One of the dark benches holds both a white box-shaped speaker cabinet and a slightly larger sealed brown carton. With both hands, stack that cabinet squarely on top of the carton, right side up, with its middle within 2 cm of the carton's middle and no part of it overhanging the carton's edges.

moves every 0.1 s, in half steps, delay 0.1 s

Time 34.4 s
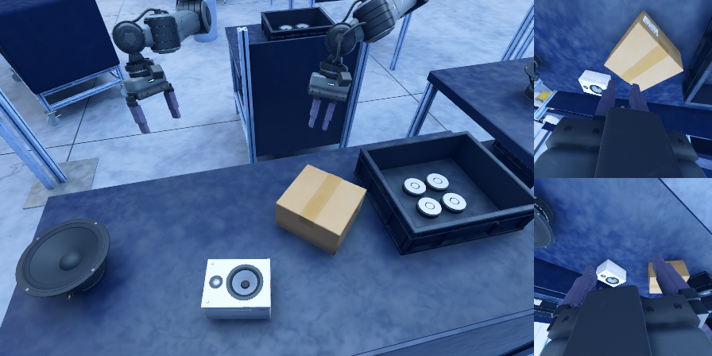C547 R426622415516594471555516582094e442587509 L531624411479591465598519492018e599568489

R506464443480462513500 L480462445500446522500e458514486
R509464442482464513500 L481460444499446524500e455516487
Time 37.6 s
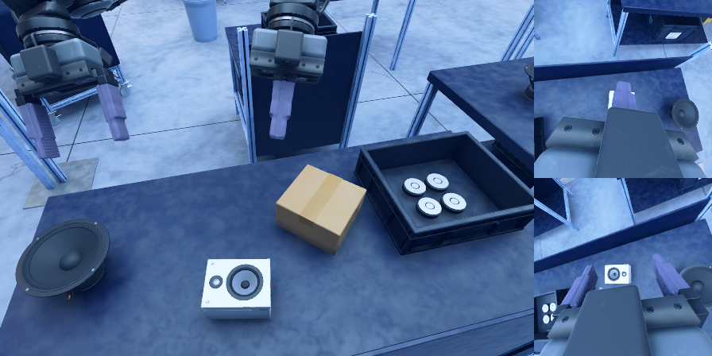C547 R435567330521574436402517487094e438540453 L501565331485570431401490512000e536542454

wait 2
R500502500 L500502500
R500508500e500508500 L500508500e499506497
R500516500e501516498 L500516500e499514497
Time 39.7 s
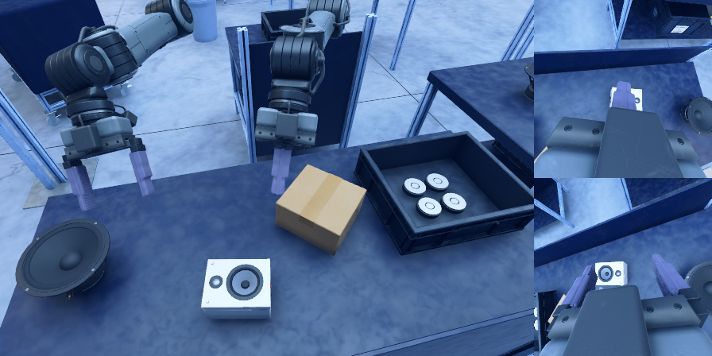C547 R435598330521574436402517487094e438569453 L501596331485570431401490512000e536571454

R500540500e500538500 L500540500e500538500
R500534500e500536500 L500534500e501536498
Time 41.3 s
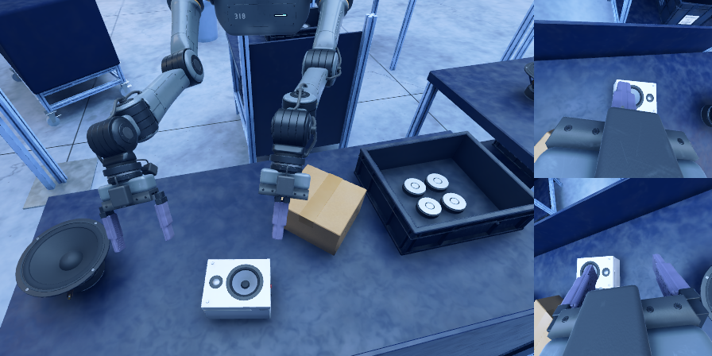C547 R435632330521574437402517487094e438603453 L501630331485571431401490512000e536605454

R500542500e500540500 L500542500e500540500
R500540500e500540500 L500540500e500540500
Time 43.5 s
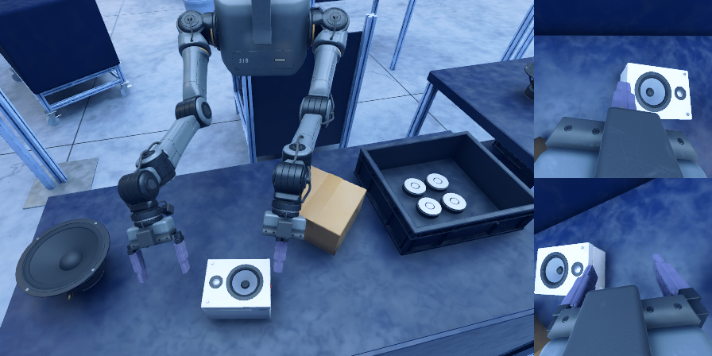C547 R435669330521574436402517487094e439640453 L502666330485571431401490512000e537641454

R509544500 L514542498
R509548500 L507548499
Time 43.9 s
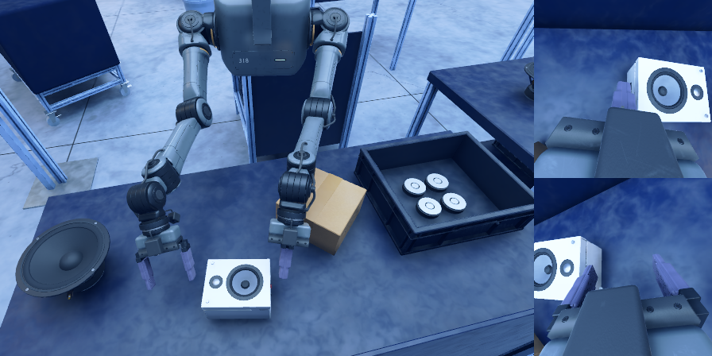C547 R437678330521574437402517487094e439641454 L505674330485571431401490512000e538644454

R514530498 L496534498
R521520499 L489526499
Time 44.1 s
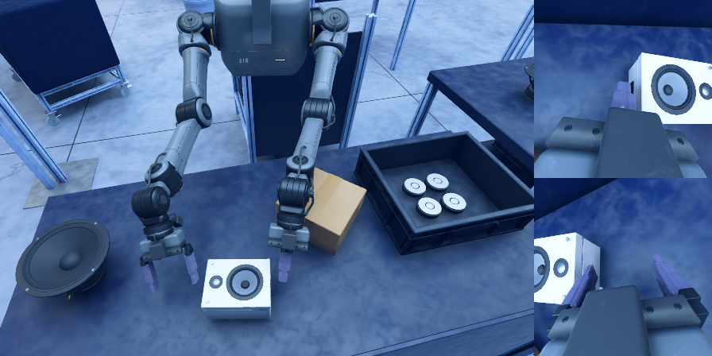C547 R438682329521574437402517487094e438641454 L505678330485571431401490512000e538645455

R525510499 L480518499
R527504500 L475510501
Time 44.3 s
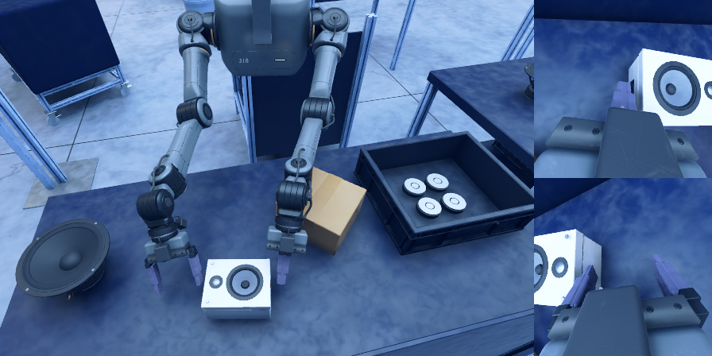C547 R441684329521574436402517487094e439641454 L503681330485570431401490512000e538644455

R527502500 L473504500
R522500500 L478500500
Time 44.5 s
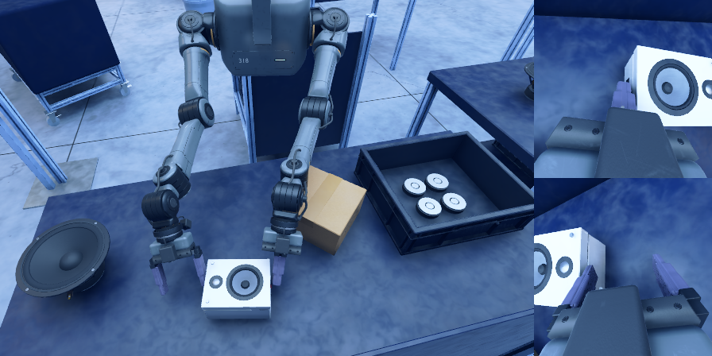C547 R443684329521574436402517487094e440642454 L500682330485570431401490512000e536643454

R522500500 L479500501
R522500500501498498500
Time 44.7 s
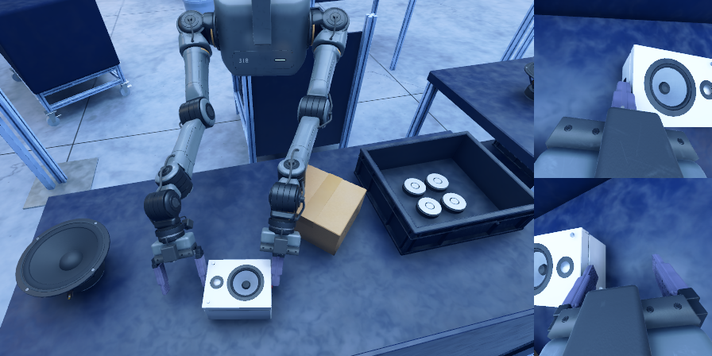C547 R444684329520574436402517489092e441642454 L500682330486571431401491510000e535642454

hold
hold
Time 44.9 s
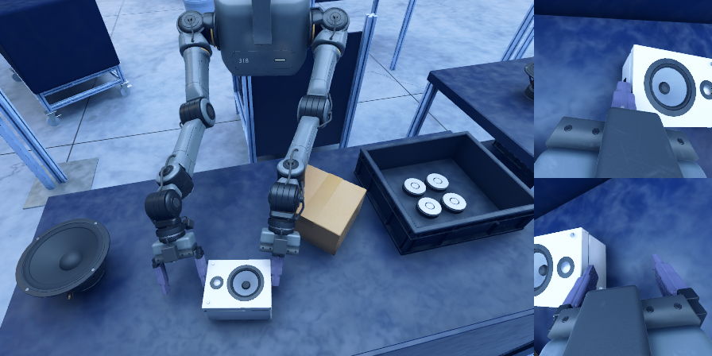C547 R444684329519574436402517490092e441641454 L500682330486571430401491510000e535641454

R526500502 L477500502
R529502501 L472500502
R529502501
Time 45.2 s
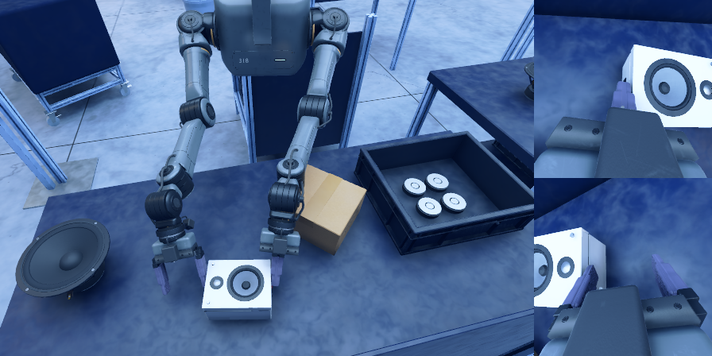C547 R444684329519574436402517490091e441641454 L500682329487571430401491510000e535641454

R529502501501494498500
hold
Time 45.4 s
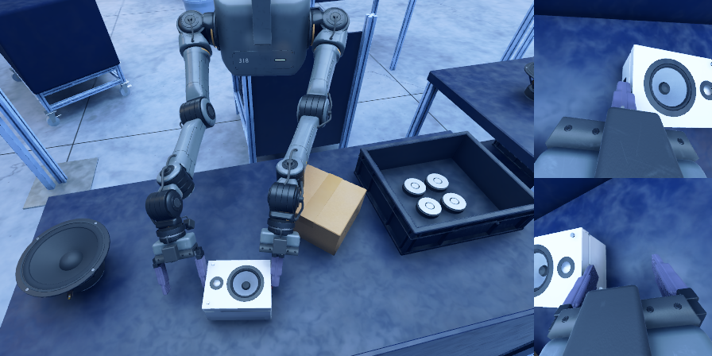C547 R444684329519574436402516490091e441641454 L500682329487571430401491509000e535641454

hold
R530498504 L473496505
R530490504e507486499 L473488505e491482500
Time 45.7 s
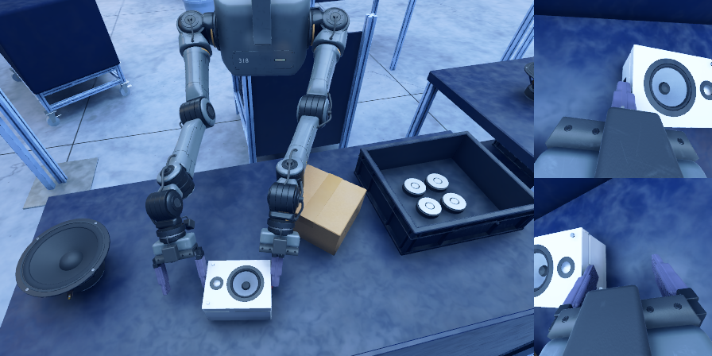C547 R444684329519575436402516490091e441641454 L500682329487571430401491509000e535641454

R529476501e507470499 L473474505e489466499
R528460498e507458499 L470458501e489454499
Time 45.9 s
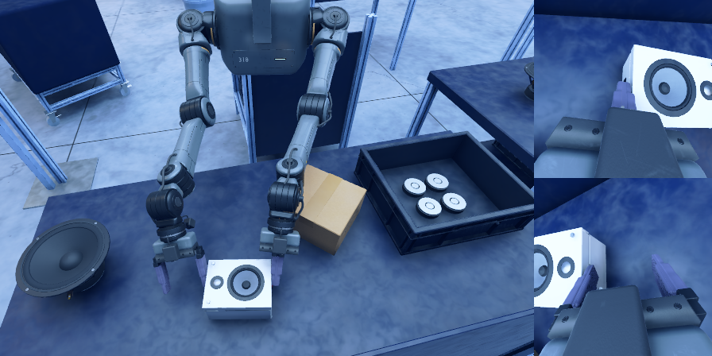C547 R444683329518575437402516491091e441641454 L500681330487571431401491509000e535640454

R527448495e509456500 L470446496e491452500
R529440496e509456500 L472436497e492452498
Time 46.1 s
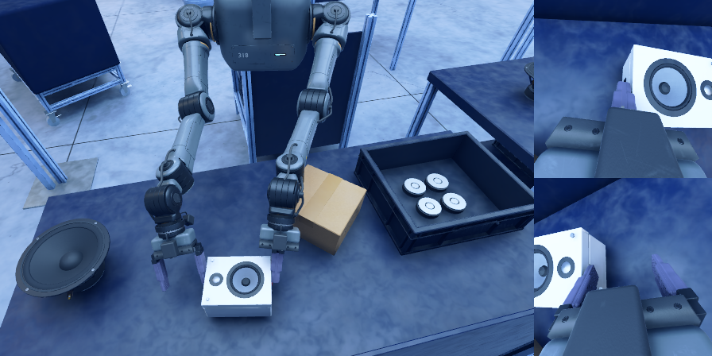C547 R444679329518575437402516491091e441636454 L500677330487571431401491509000e535636454

R530444499e509456500 L473438500e493454501
R530448499e509456500 L472444502e491454500
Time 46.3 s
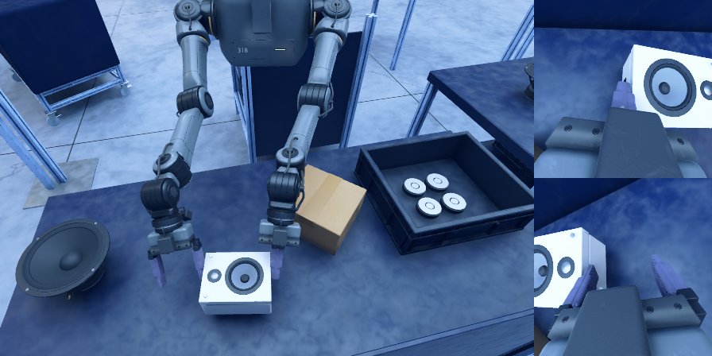C547 R444672329518575437402516491091e441632454 L500671330487571431401491509000e535631454

R530452499e509456500 L472448502e491454500
R528452498e509456500 L471450499e491454500
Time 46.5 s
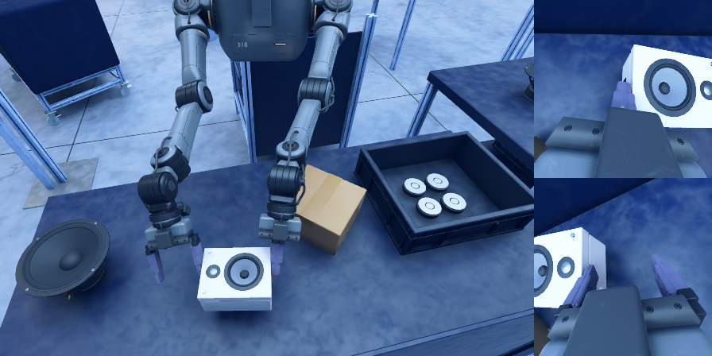C547 R444668329518575437402516491091e441627454 L500666330487571431401491509000e535626454

R528452498e509458500 L471450499e491454500
R528454498e509458500 L471450499e491456500
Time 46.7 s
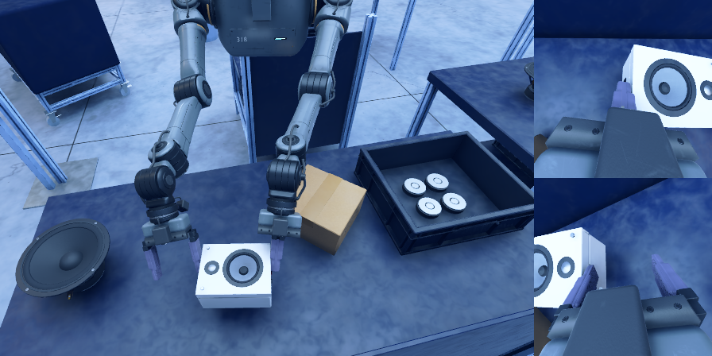C547 R444663329518575437402516491091e442622454 L500661330487571431401491509000e535621454

R530458499e509460500 L472454502e493458501
R530456499e508458502 L472452502e493456501
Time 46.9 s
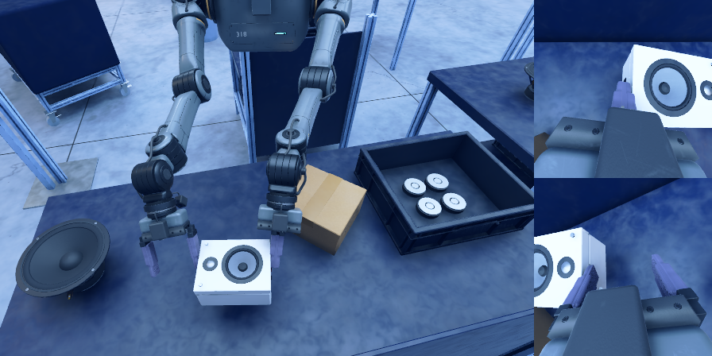C547 R444658329518575437402516491091e442618454 L500657330487571431401491509000e535617454

R530452499e509456500 L473448500e491452500
R528452498e509456500 L471448499e491452500
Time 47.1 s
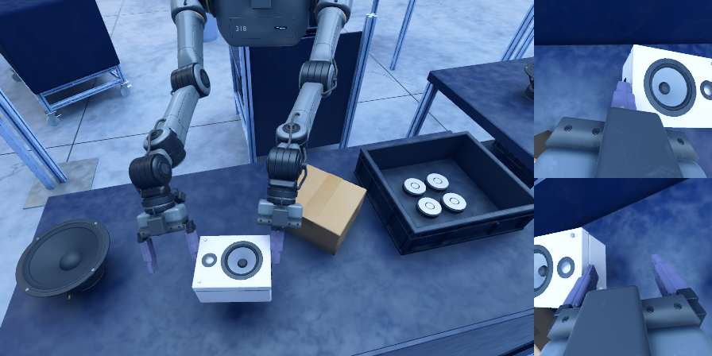C547 R444654329518575437402516491091e442613454 L500652330487571431401491509000e535612454

R528452498e509456500 L471448499e491454500
R528452498e507456499 L472450502e491454500
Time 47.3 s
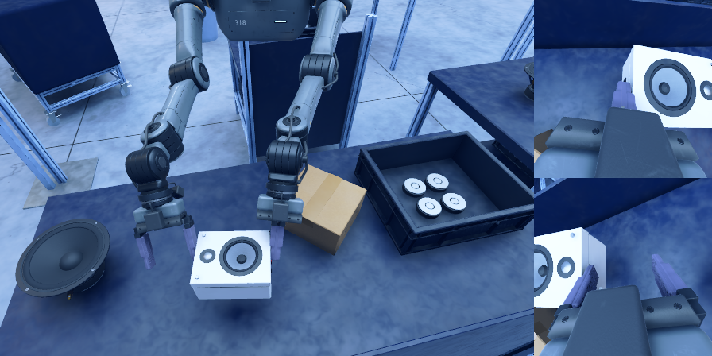C547 R444649329518575437402516491091e442608454 L500647330487571431401491509000e535607454

R530458499e506456501 L472456502e491454500
R528468498e506462501 L473466500e491458500
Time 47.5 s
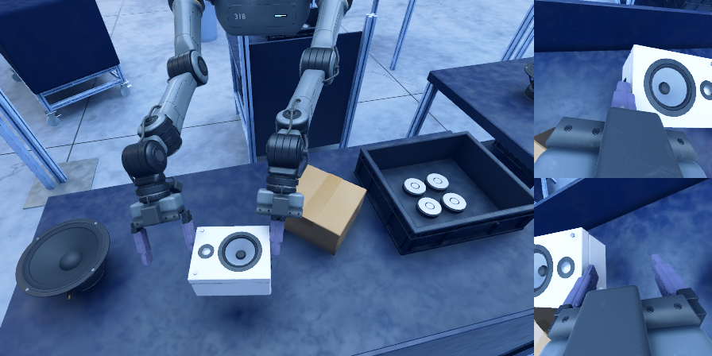C547 R444645329518575437402516491091e442603454 L500643330487571431401491509000e535603454

R528482498e507478499 L471478499e491474500
hold
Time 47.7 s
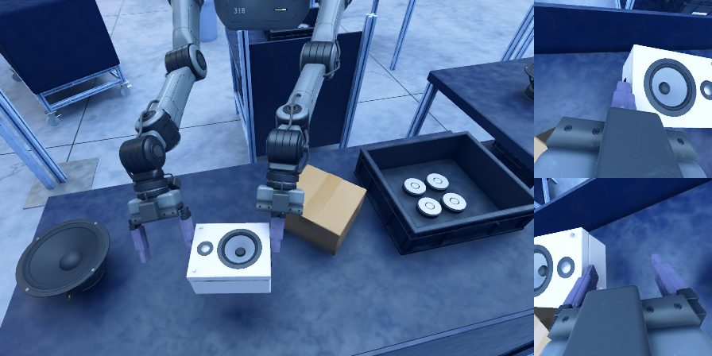C547 R444642329518575437402515490091e441599454 L500641330487571431401491509000e535598454

hold
hold
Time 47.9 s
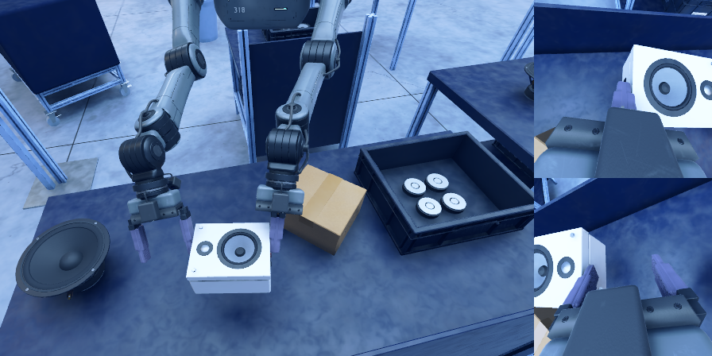C547 R444642329518575437402515491091e441598454 L500641330487571431401491509000e535597454

hold
hold
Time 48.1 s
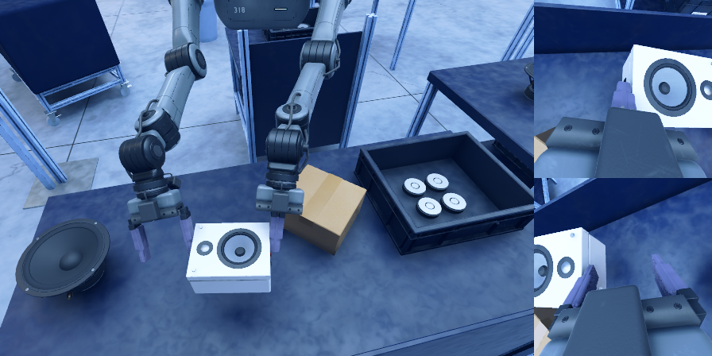C547 R444642329518575437402515491091e441598454 L500641330487571431401491509000e535598454

Le504496497
R530494499 Le515492492
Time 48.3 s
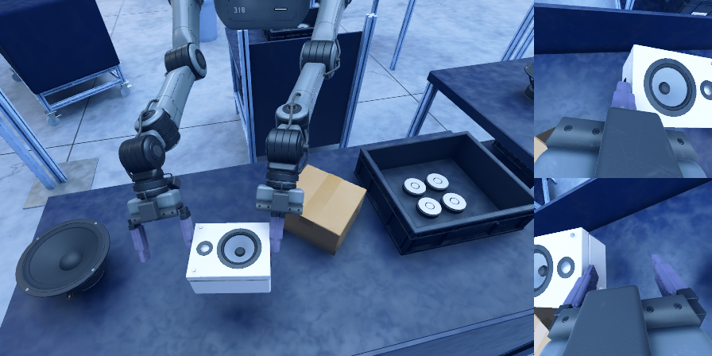C547 R444642329518575437402515491091e441598454 L500641330487571431401491509000e535598454

Le519488489
Le517484488
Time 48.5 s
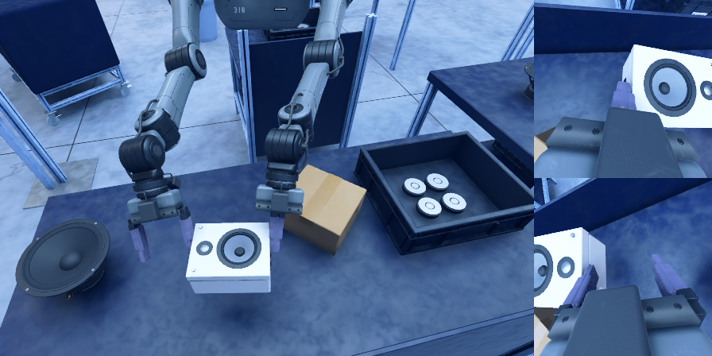C547 R444642329518575437402516491091e441599454 L500641330488571431401492509000e537597453

Le512480488
Le510476489
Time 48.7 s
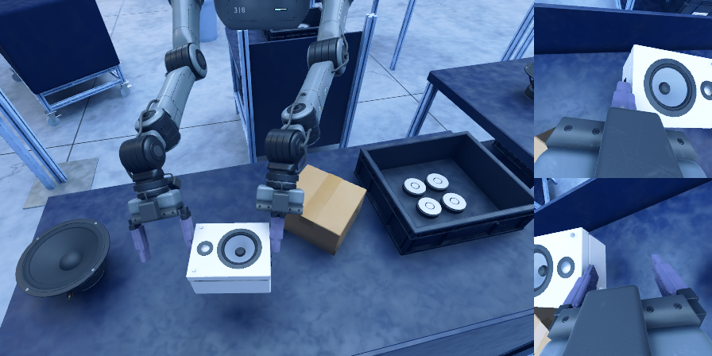C547 R444642329518575437402516491091e441599454 L500641330488571431401492509000e540596451

Le506472487
Le502468487
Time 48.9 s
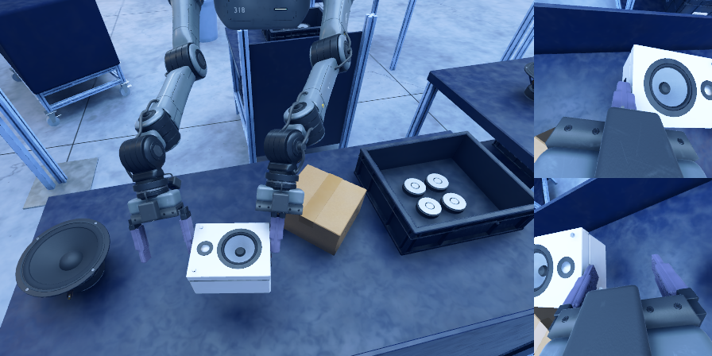C547 R444642329518575437402515491091e441599454 L500641330488571431401492509000e542594450

R530494502 L474490503
R534494508500496496500 L477490506498508504500e510500498
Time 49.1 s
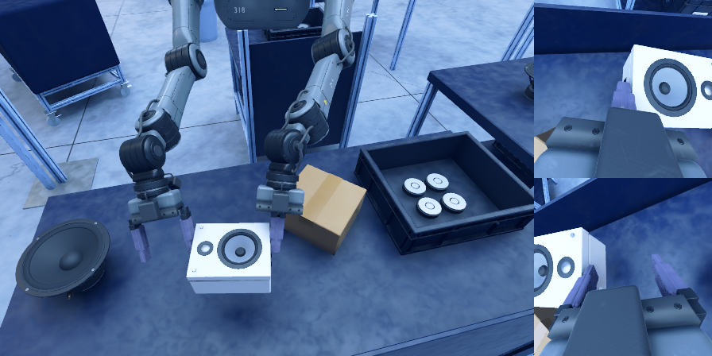C547 R444642329518575437402515490091e441599454 L500641330488571431401492509000e543591449

R542496519500498496500 L486492515498510504500e526518502
R554496531497500496500 L496490521498512504500
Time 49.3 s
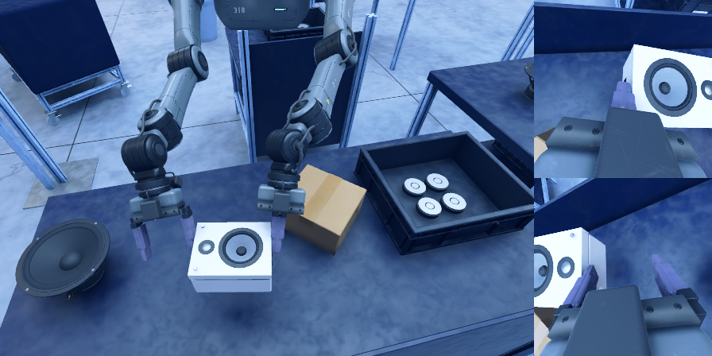C547 R445642330517575437402515492091e442600455 L501641331487572431401492510000e545591448

R565496545497504496500 L507494530498516504500
R573498556500506496500 L516494539498518504500
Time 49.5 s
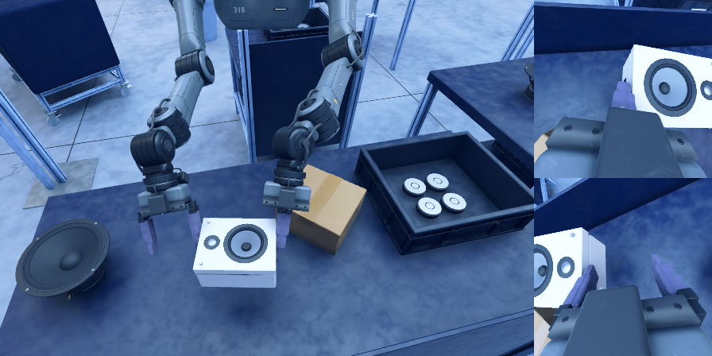C547 R448643335515575436401515494091e446606458 L504641333485572432401492513000e550594449

R578498563500508496500 L521494544498520504500
R581496567497510496500e534560562 L521494544498520504500
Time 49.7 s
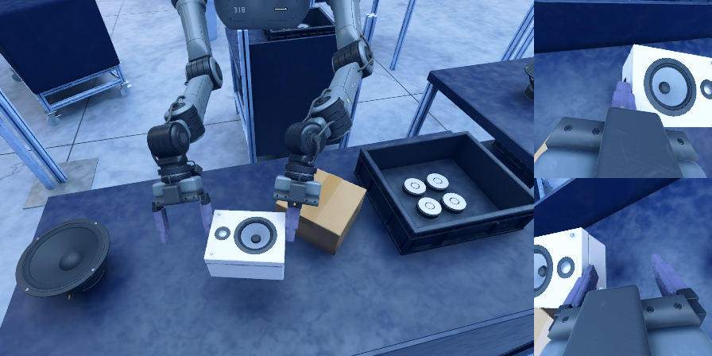C547 R454643341512575436401516499091e450613464 L509641338481572433402492518000e558600451

R581496567497510496500e518554558 L521496544498520504500
R582496565497508496500e512544553 L520498546498522504500
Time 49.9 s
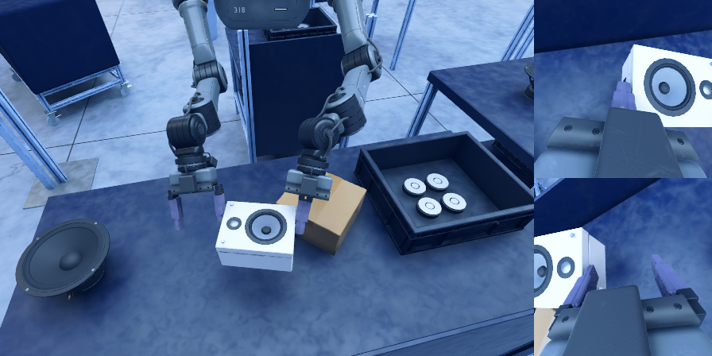C547 R460644349508575435401516505091e453620471 L515641342478572434403492523000e566604454

R582494565497508496500 L520496546498522504500
R584494564497508496500 L519496547498520504500
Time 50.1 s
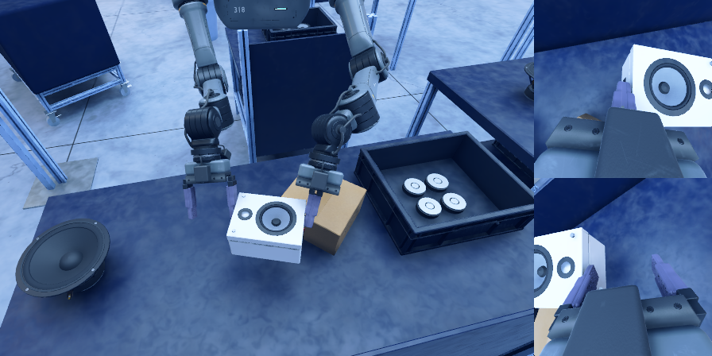C547 R466645357505575434402516511091e453625477 L520642347474572435405492529000e573608457

R584494564497508496500 L519498547498520504500
R582494565497510496500 L518498549499522506500
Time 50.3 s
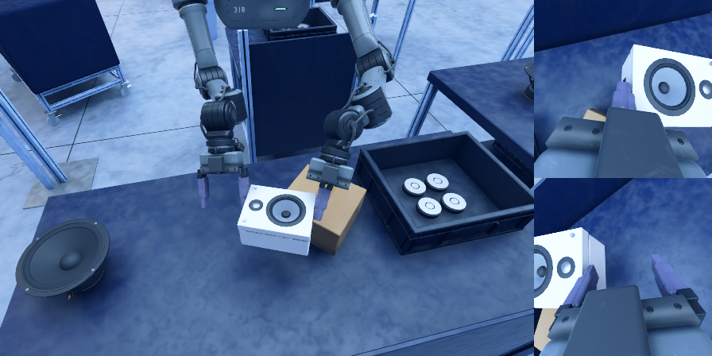C547 R472645364501575434403516516090e452629481 L526642351471572436406492534000e579610461

R582492563497510496500 L518498549499522506500e547510528
R582492563497508496500 L518500549500522504500e552500526
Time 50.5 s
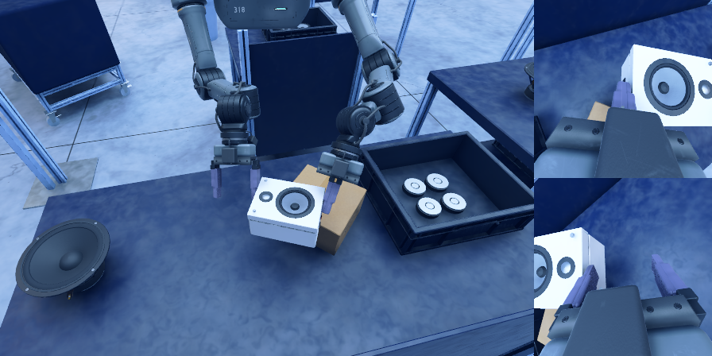C547 R478646372497575434404516522090e450631483 L531643356467571438408492539000e585612464

R582494563499508497500 L518502549500522504500e549500527
R583494562499510497500 L517504551500522504500
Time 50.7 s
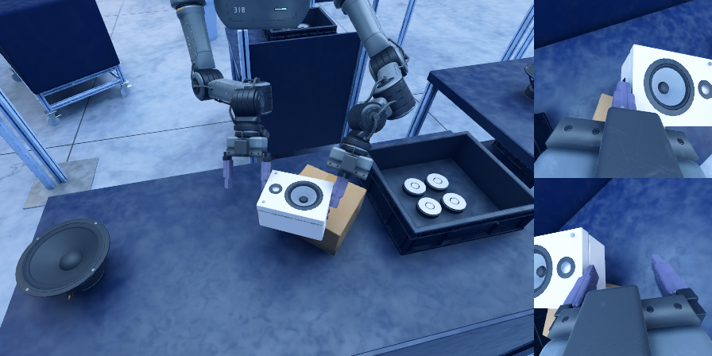C547 R485646379494575434405516526090e448631483 L537643361464571440411492544000e591612467

R583496562497510496500e496468458 L514504552500524504500
R585494562497510496500e486450439 L514506552500524504500
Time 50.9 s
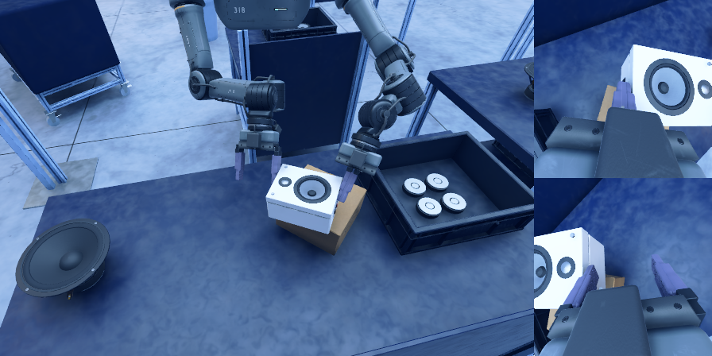C547 R491647386490575435407516532090e447629480 L542644365461571442413492549000e597612471

R582496561497510496500e488434429 L512510553502522505500
R578498559496510498500e503434436 L509512554503524504500
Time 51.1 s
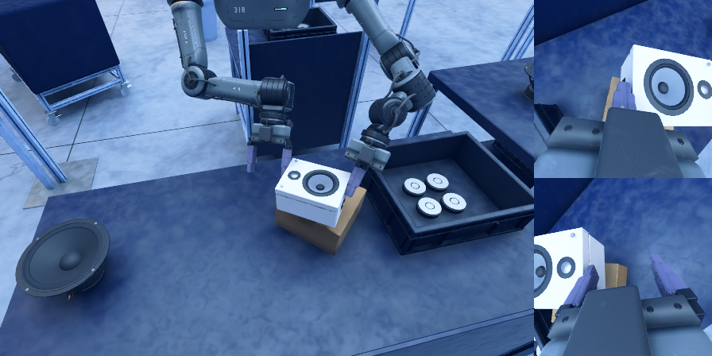C547 R498648394487576436408516537089e444623472 L548644369458571443416493554000e602612475

R572500553496508498500e519452462 L504514551503522504500
R563498545495506497500e529476483 L499514547504520504500
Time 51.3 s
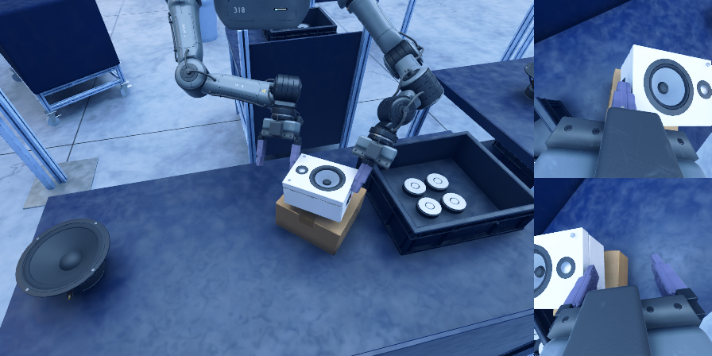C547 R504650400483576437410515542090e442615464 L552645374455571445419493558000e606612479

R552496530496504496500e527488495 L490512538504518504500
R539492515e521496502 L483508530
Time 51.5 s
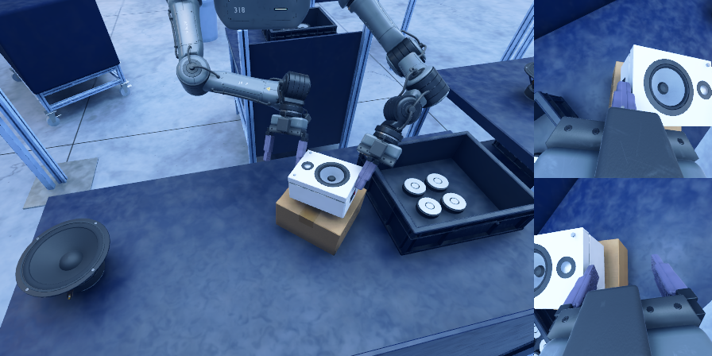C547 R508651406481576438412515545090e444611462 L555647377453571448421493561000e609611482

R529490501493498496500e516500504 L476504522
R522488495e512502504 L471504517
